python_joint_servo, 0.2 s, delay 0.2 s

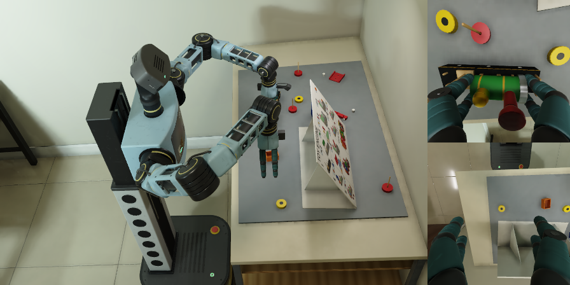R joints 136 35 -114 100 -54 90 147, 433 -130 1075, 0 0 -100, 0 100 0, 112, tips 19 -66 131, 19 66 131, -19 66 131, -19 -66 131. L joints 73 74 -79 108 -100 88 -66, 444 369 853, 2 8 -100, -17 -98 -8, 79, tips 19 48 131, 19 -48 131, -19 -48 131, -19 48 131. Torso joints 630. Base. Camera 450 -1116 2213, -13 68 -72, 99 6 -13
right.servo_j([2.369, 0.613, -1.987, 1.744, -0.936, 1.563, 2.561])
right.gripper.move(0.112)
right.move_thumb(0.019, -0.066, 0.131)
right.move_index(0.019, 0.066, 0.131)
right.move_middle(-0.019, 0.066, 0.131)
right.move_ring(-0.019, -0.066, 0.131)
left.servo_j([1.279, 1.297, -1.378, 1.877, -1.751, 1.537, -1.159])
left.gripper.move(0.079)
left.move_thumb(0.019, 0.048, 0.131)
left.move_index(0.019, -0.048, 0.131)
left.move_middle(-0.019, -0.048, 0.131)
left.move_ring(-0.019, 0.048, 0.131)
torso.move(0.630)
base.move(0.000, 0.000, 0.000)

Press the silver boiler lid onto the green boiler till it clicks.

right.servo_j([2.370, 0.613, -1.986, 1.745, -0.936, 1.564, 2.562])
left.servo_j([1.280, 1.298, -1.376, 1.878, -1.747, 1.539, -1.159])
left.gripper.move(0.083)
left.move_thumb(0.019, 0.051, 0.131)
left.move_index(0.019, -0.051, 0.131)
left.move_middle(-0.019, -0.051, 0.131)
left.move_ring(-0.019, 0.051, 0.131)
